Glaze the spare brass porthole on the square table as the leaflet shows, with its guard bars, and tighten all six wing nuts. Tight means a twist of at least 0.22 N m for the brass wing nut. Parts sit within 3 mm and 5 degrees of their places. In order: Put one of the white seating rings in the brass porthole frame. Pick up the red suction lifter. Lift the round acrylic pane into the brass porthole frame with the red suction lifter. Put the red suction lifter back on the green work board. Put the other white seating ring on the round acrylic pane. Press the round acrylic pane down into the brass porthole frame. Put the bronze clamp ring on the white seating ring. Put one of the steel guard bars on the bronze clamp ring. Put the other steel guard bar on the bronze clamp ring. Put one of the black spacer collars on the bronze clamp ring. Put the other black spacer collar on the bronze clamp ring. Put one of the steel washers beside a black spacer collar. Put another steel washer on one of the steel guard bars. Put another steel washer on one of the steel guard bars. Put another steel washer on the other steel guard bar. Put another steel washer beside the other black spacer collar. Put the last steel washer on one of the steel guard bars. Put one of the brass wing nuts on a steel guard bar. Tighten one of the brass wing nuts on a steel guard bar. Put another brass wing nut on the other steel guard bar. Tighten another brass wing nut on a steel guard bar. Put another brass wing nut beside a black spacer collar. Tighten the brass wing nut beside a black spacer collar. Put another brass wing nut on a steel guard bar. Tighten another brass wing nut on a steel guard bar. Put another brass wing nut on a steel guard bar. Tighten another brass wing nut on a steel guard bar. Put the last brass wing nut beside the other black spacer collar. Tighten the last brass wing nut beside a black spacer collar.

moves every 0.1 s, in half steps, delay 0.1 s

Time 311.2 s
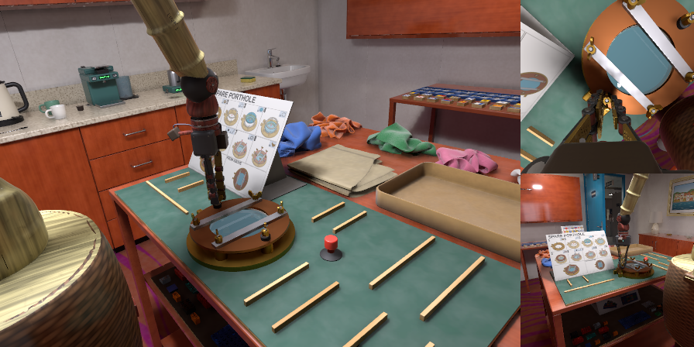C524 R465603448500600500470500404013e432446401

R499498497500614500500
R501498498500614500500
R501498498500612500511
R501498498500612500500
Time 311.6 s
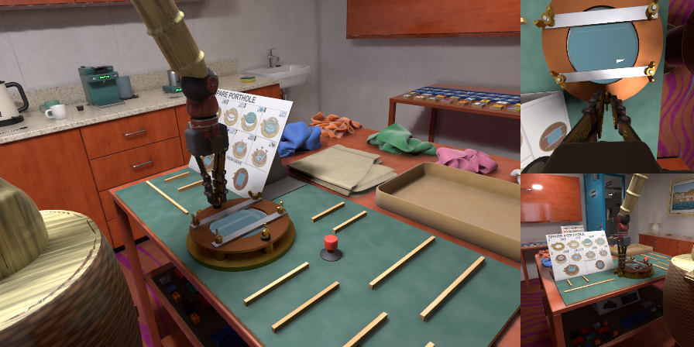C524 R465603448500600500409500459013e432446401

R501498498500606500500
R501498498500566500500
R499496497501524498500
hold
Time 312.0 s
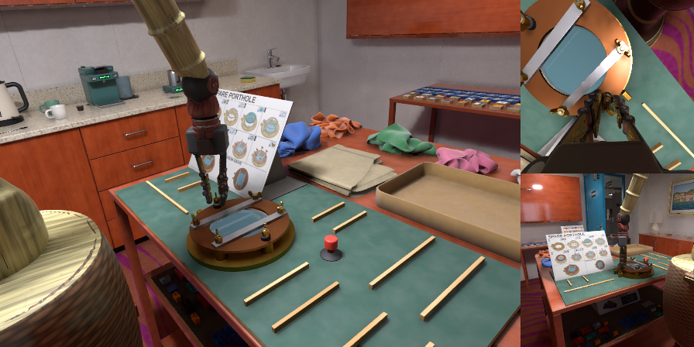C524 R465603449500600500400500509024e432446401

hold
hold
R501498498
hold
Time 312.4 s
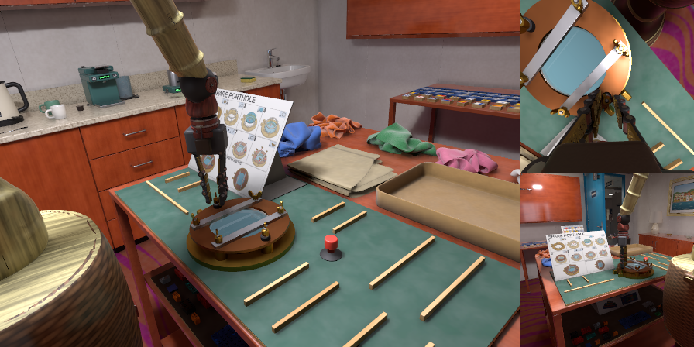C524 R465603449500600500400500509024e432446401

hold
hold
R497492483
R495486470
R494486463
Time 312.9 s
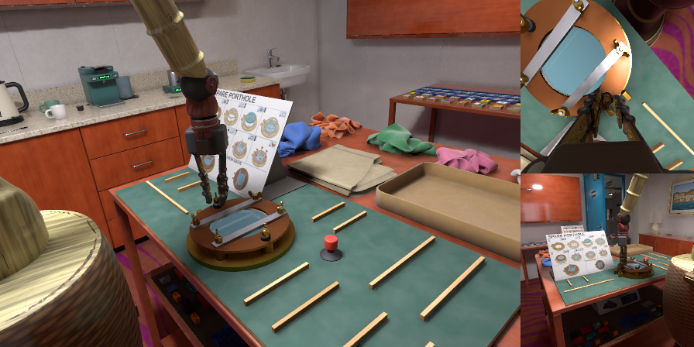C524 R465603448500600500400500508024e432446400

R495488461500500500476
R497492471
R499496484
R500498491
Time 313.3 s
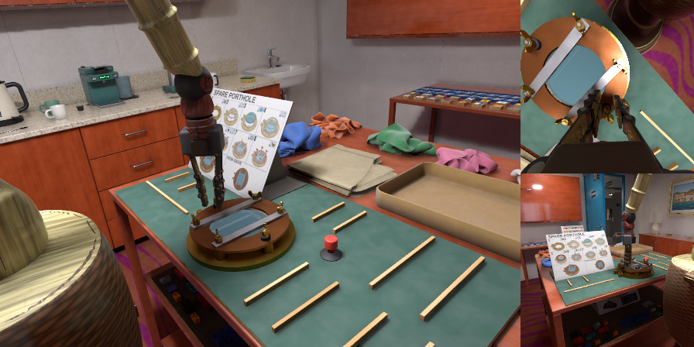C524 R464601440500600500400500509024e430443395

hold
hold
hold
hold
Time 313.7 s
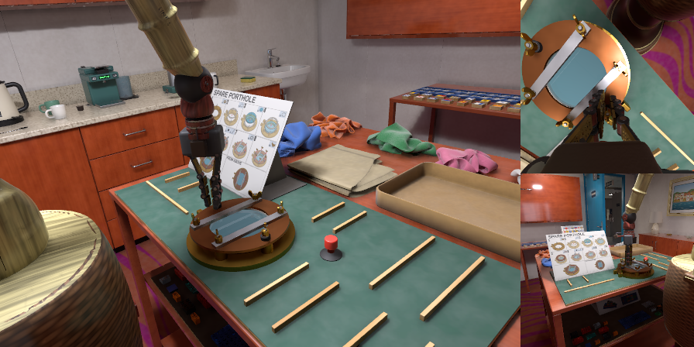C524 R464601440500600500400500509005e430443395

hold
R486496506502482501500
R474496516502462501500
R472496528500454500500
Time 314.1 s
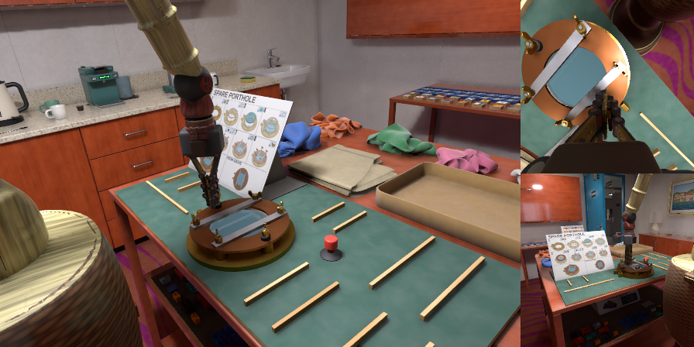C524 R463601440500600500400500504000e430443395

R477498540500454500500
R487498547500456500500
R494498546502456501500
R503496538502456501500
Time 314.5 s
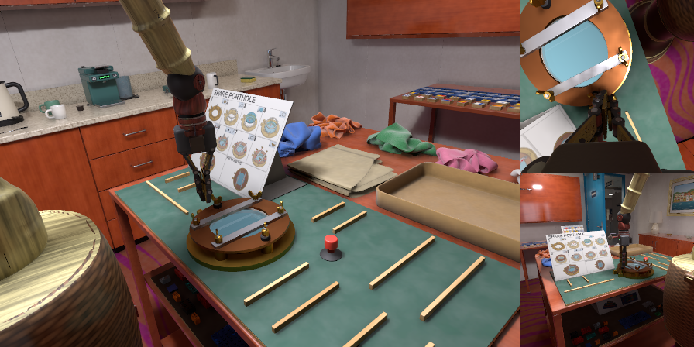C524 R458601450501600499406500467000e428445401

R515496528502456501500
R527496518502456501500
R535498507502456501500
R543496491502456501500
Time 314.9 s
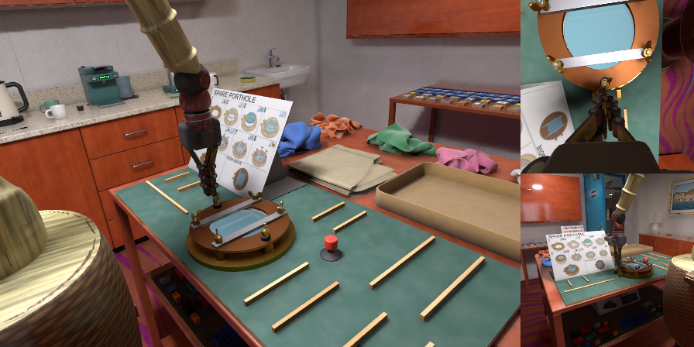C524 R462601456500600500422500437000e431447404

R542496474500454500500
R540496466501454498500
R533496463501456498500
R523498460501456498500
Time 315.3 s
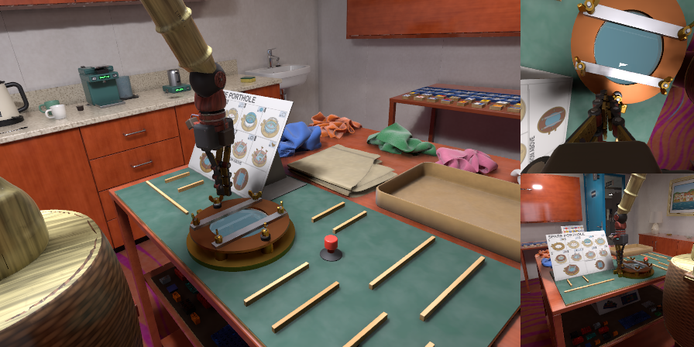C524 R471601451499600500447500415000e435446401

R510498463498456499500
R493498465498456499500
R480496474498456499500
R463498476498456499500
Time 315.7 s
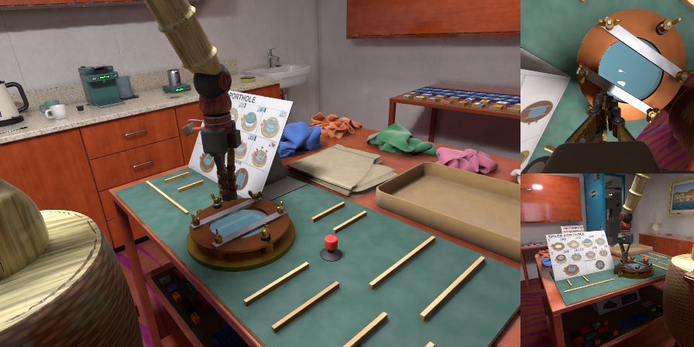C524 R472601444500600501478500403000e434445397

R452498484500456500500
R446498491499456502500
R451496504499456502500
R461498514499456502500
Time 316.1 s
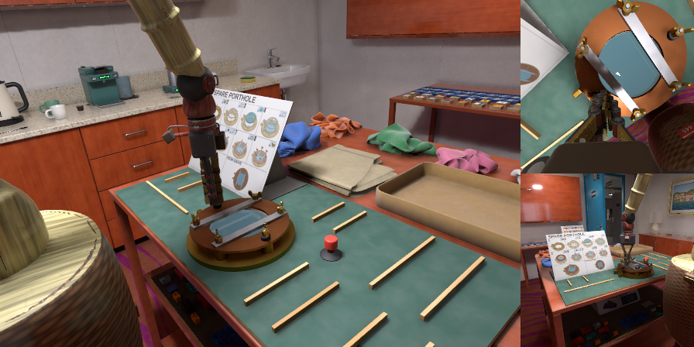C524 R462601442500600500511500401000e429443397

R474498520500456500500
R487498525500456500500
R501498532500456500500
R517496538502454501500
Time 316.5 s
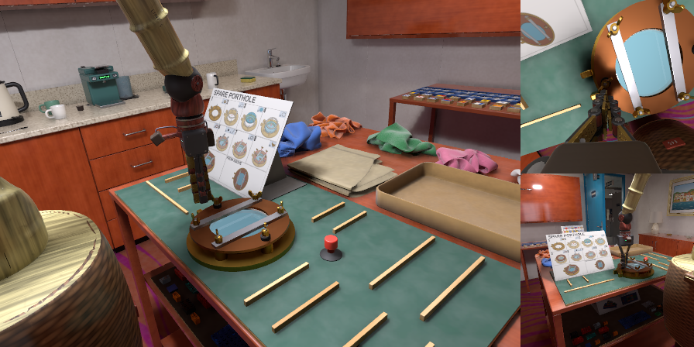C524 R458602447501600499543499410000e428444400

R529496535501456503500
R539496529502456501500
R543498522500456500500
R541496512501456498500
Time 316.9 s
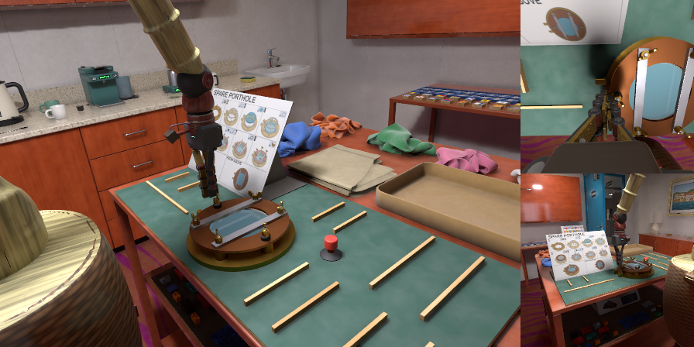C524 R464602454500600500571500429000e432447404

R535498498501456498500
R526496484501456498500
R517496471500456500500
R510496458500456500500
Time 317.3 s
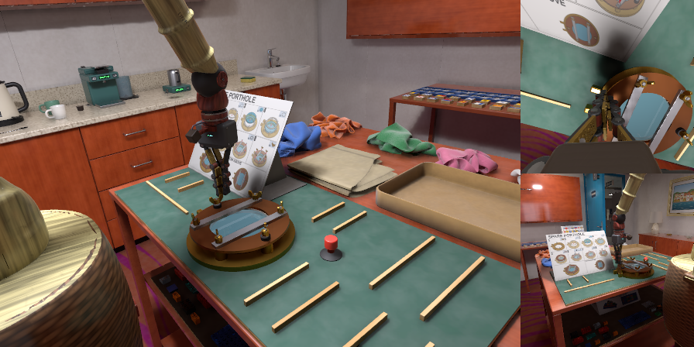C524 R471602454500600500590500456000e435447403

R501498449500456500500
R489498447500456500500
R482498452500456500500
R476496463498456499500
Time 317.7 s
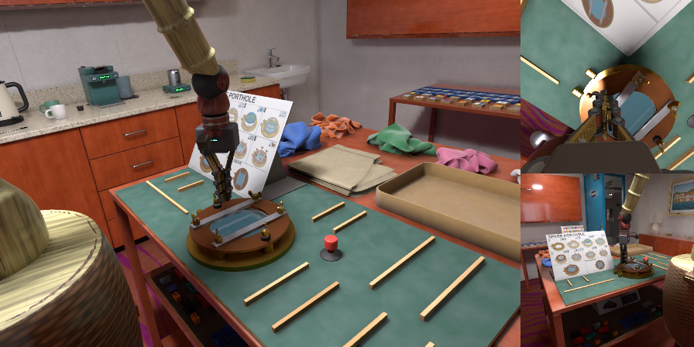C524 R471602444500600500599500488000e434445397

R473498475498456499500
R468498493500456500500
R464500504499456502500
R466496523500456500500
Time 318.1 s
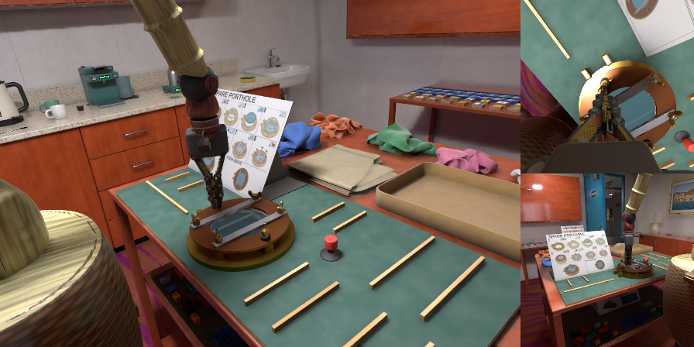C524 R465602441500600500598500521000e431443396

R471496535500456500500
R477498545500456500500
R484498544499456502536
R495496540501456503500
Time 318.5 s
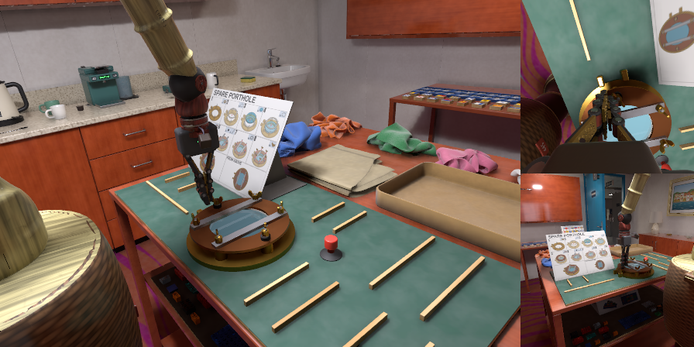C524 R459602449501600499586500552000e428445401

R505496534502458501500
R506496519503474499500
hold
hold
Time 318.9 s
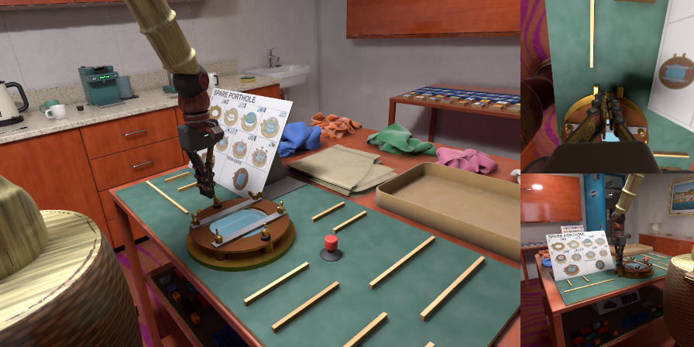C524 R460602455500600500571500571009e429446404

R500496496500500500500
R499498497
hold
hold
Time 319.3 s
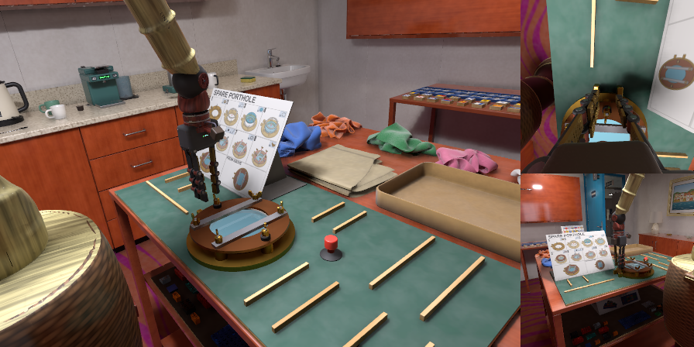C524 R460602455500600500571500571036e429446404

hold
hold
hold
R510498485500512500500
R520502474500524500500
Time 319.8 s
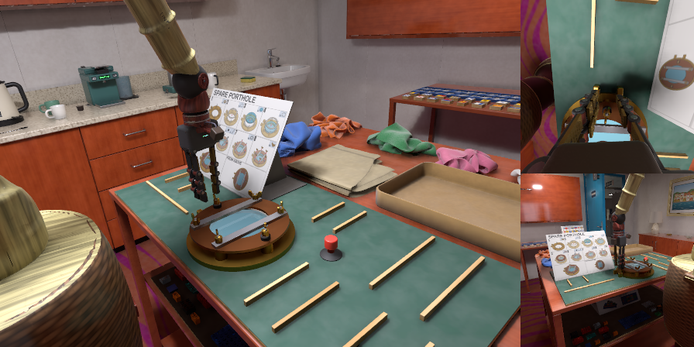C524 R460602454500600500573500568036e429446403

R524504470502528501500
R524506472500528500464
R517504480500522500500
R508502488500520500500
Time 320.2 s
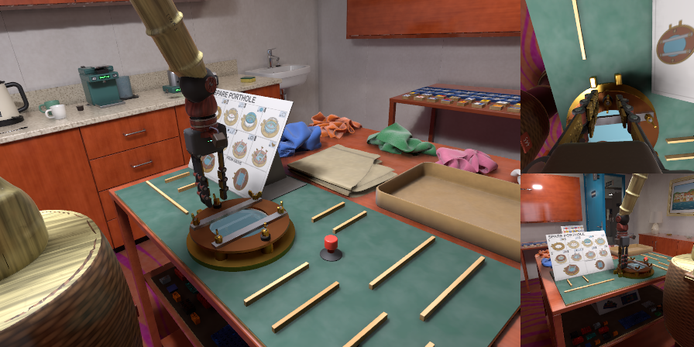C524 R465604449500600500585500553036e432447402

R501498494500532500500
R499498497500550500500
R499496497501576498500
R501496498500598500500
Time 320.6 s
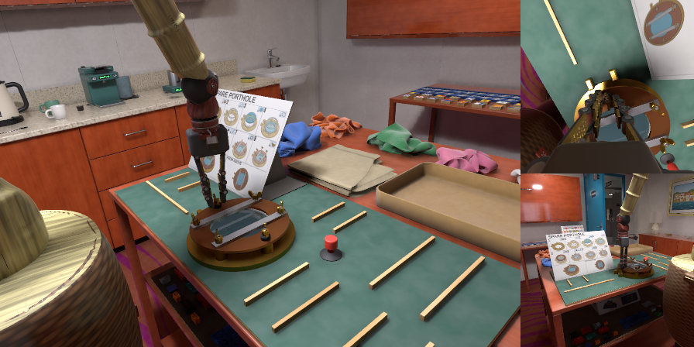C524 R465604448500600500598500518014e432447401

R499496497500608500500
R499496497500610500500
R499496497502610501500
R499496497502610501500
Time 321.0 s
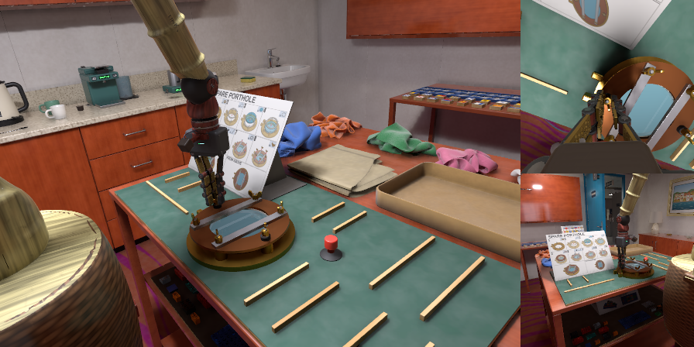C524 R465604448500600499586499449013e432447402

R499496497502612501500
R499496497502612501500
R499496497502610501500
R499496497500610500500
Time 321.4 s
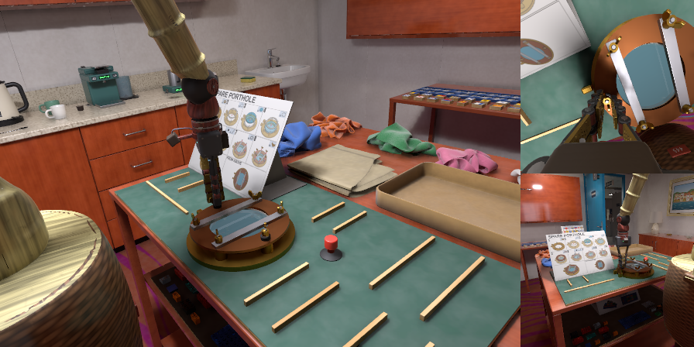C524 R465604448500600499510500401013e433447402

R499496497500610500500
R499496497503610499500
R501496498503610499500
R501496498500612500500
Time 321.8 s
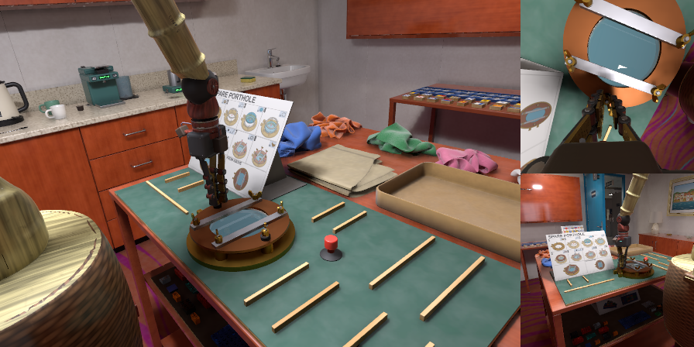C524 R465604448500600500434500425013e433447401

R501496498500612500500
R501496498501604498500
R501496498501566498500
R499496497501526498500
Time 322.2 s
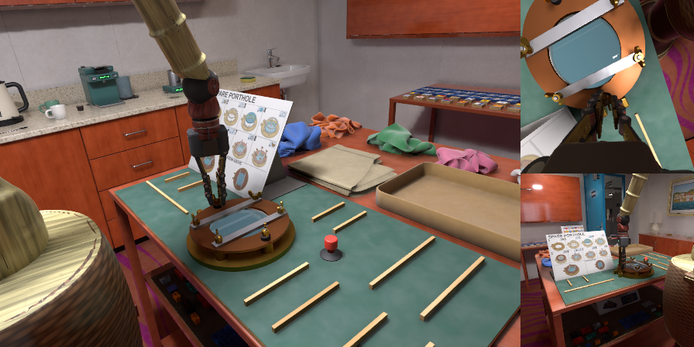C524 R465604448499600499402499482014e433447402

hold
hold
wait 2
R499496497501552498500
R499496497501592498500
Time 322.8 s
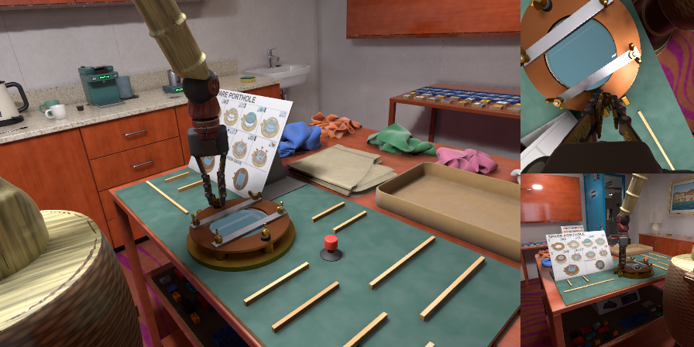C524 R465604448499600499401499484014e433447402

R499496497501570498500
R499496497501528498500
R497496496
hold
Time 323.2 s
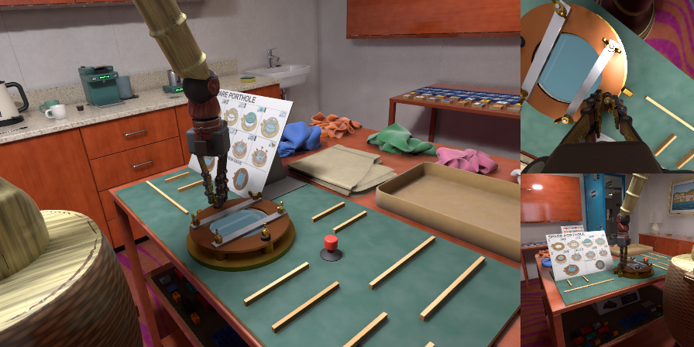C524 R466604449499600500404499527017e433447401

R497496496501504498515
hold
R497496496500504500500
hold
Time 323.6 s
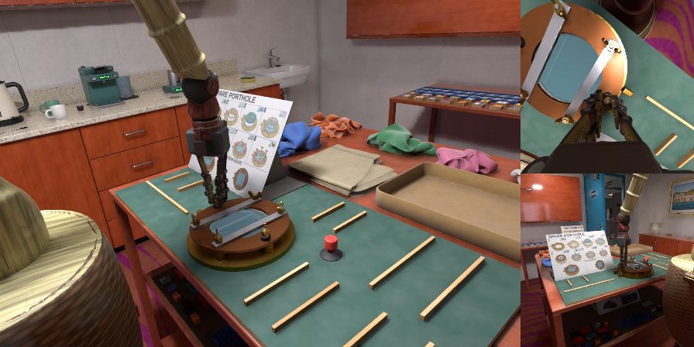C524 R466604449500600500404500527017e433447401

hold
hold
hold
hold
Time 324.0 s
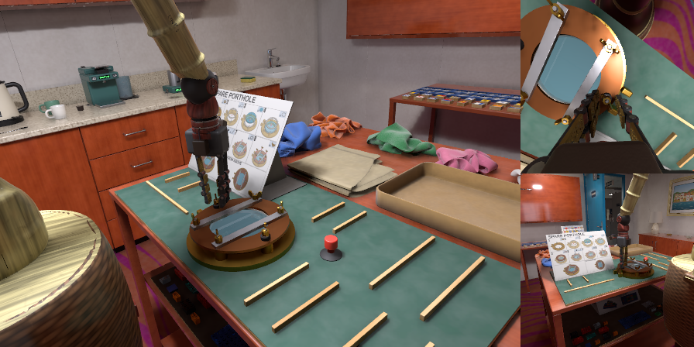C524 R465604448500600500404500529032e432447401

hold
R499490497
R499482497
R499470497
R500460496500500500528
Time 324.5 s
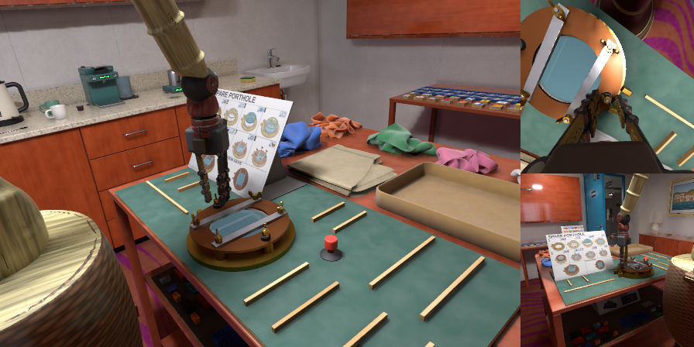C524 R465602448500600500404500529032e431445400

R501444494
R504432488
R508428471
R515432454
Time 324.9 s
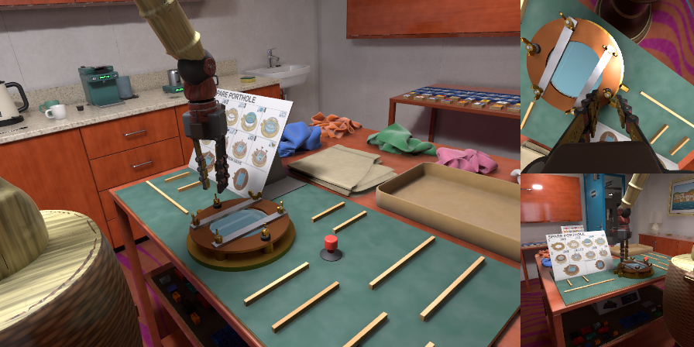C524 R466590447500600500404500529033e427438391

R522442435
R529452418
R530460405
R533462400
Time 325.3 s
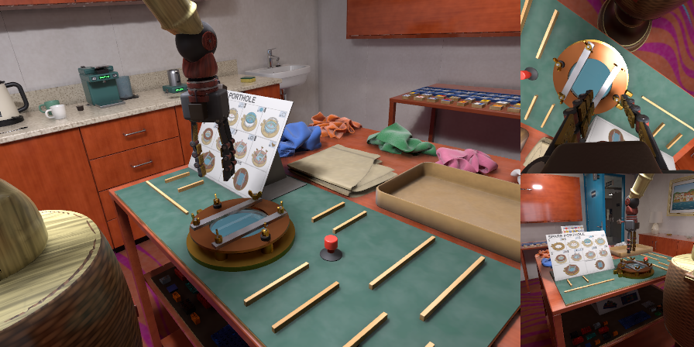C524 R471578432500600501404499529060e422431377

R534462398
R534464398
R533464400
R532466402
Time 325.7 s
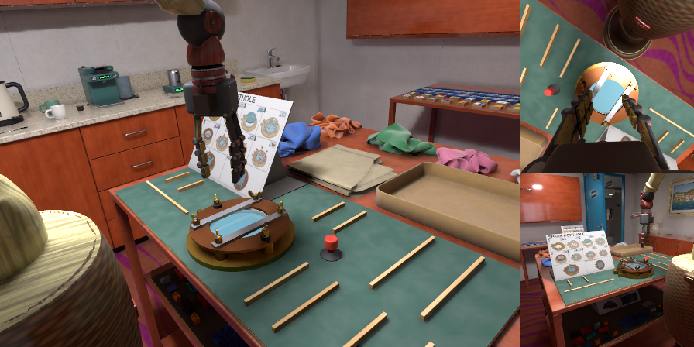C524 R478571411499600501404499529060e418427365

R529468412
R524474427
R518480447
R511488465
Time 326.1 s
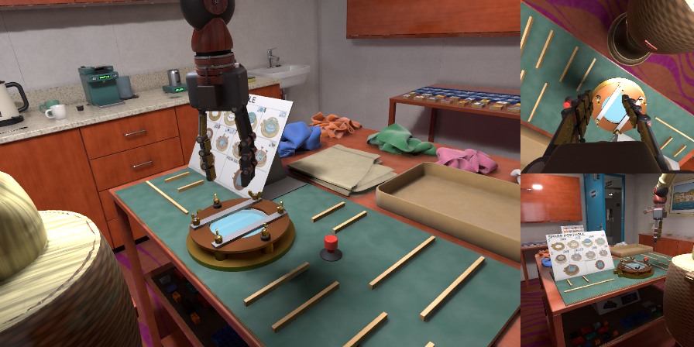C524 R484565394499600502404499529060e414425359

R505494482
hold
hold
hold
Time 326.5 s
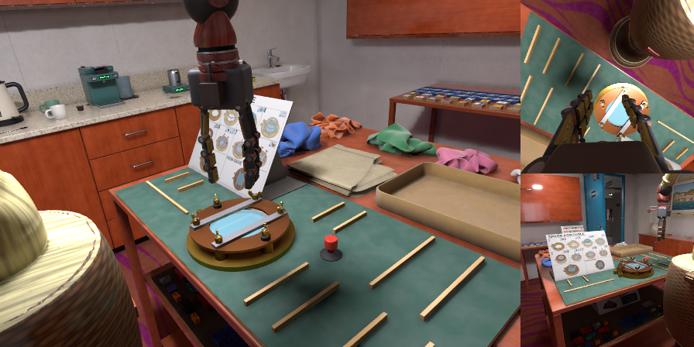C524 R485564391500600500404499529060e413425359

R499488497
R500480500500496500474
R500472509500482500500
R501468521500464500500
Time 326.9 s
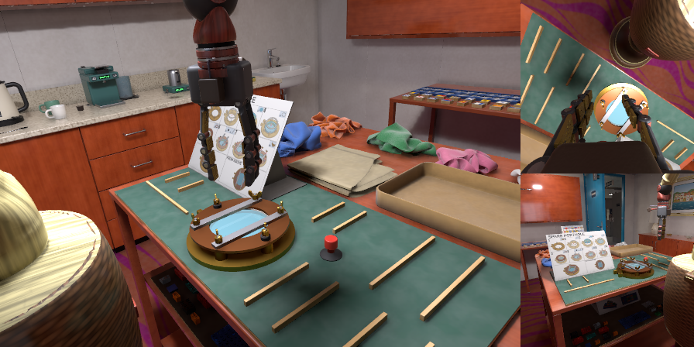C524 R485561391500600500403500526060e412424358

R502470535500444500500
R503476547500424500500
R503484555500408500500
R505492561502400501500
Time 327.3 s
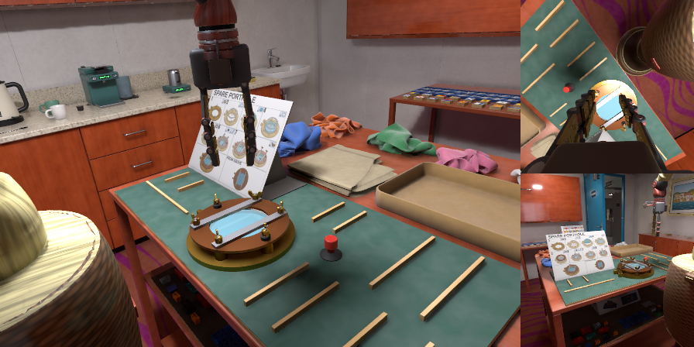C524 R486556400500600499402500478040e413424360

R504500563502396501500
R506504564502396501500
R504510563502396501500
R505514561502396501500
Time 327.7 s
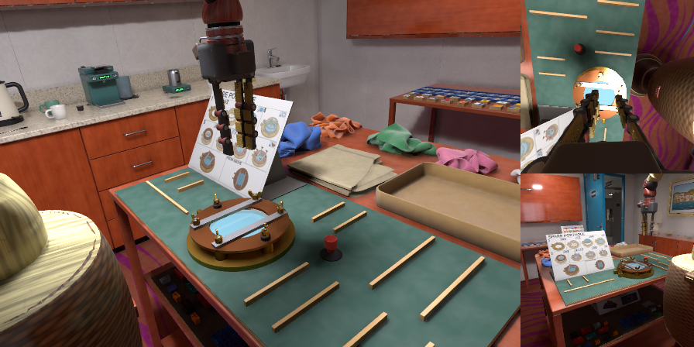C524 R487557414500600499446499416034e419426367

R503516560502396501500
R503520560502394501500
R504526558503394499500
R506530555503396499500
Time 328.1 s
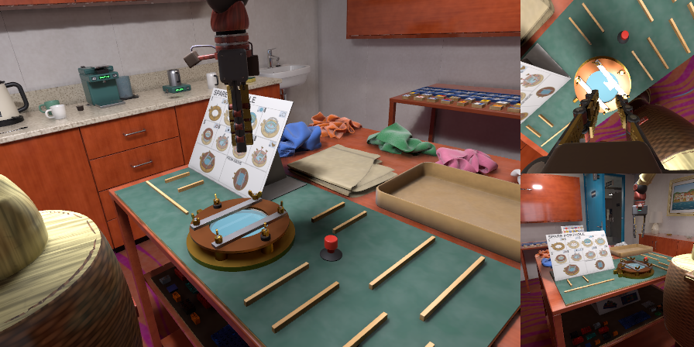C524 R488561428499600499522499402034e425429375

R505532552503396499500
R502536548500394500500
R502540544500394500500
R503546542503396499500
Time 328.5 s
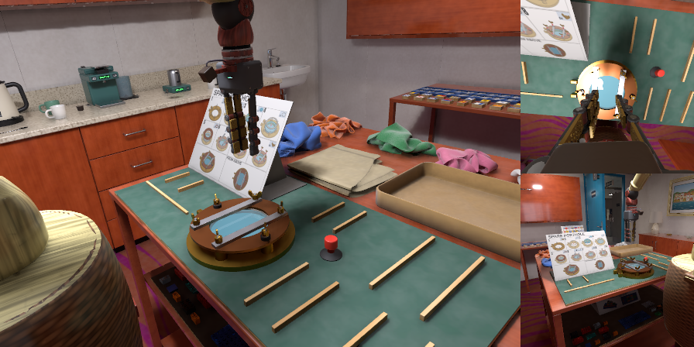C524 R489568438500600499579499439034e430433382

R504550536503396499500
R502552530502394501500
R502554526502394501500
R502554523503398499500
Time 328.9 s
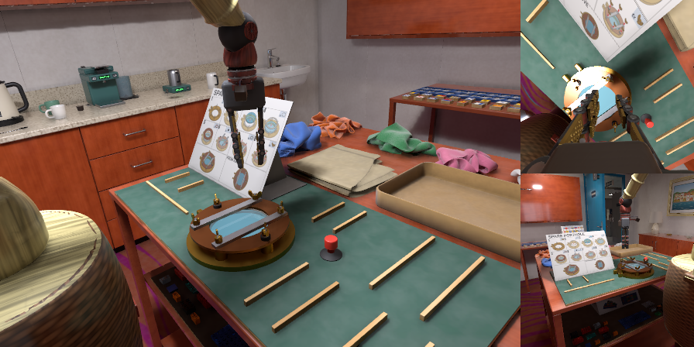C524 R490581448499600499597501523034e438441394

R501550516503408499500
R499544511503422499500
R499530506501444498500
R499518502501464498500
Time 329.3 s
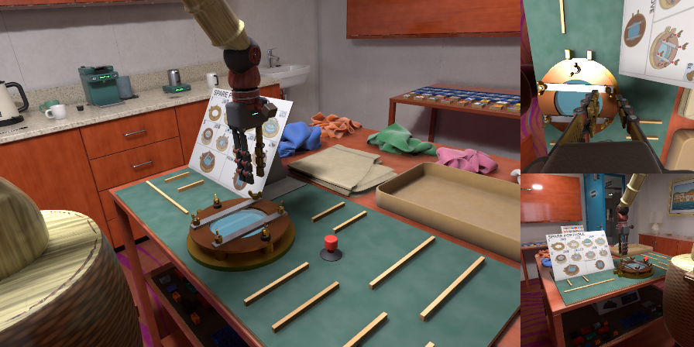C524 R490592452500600500564501577034e441446399

R500506500500482500500
hold
R501496498
hold
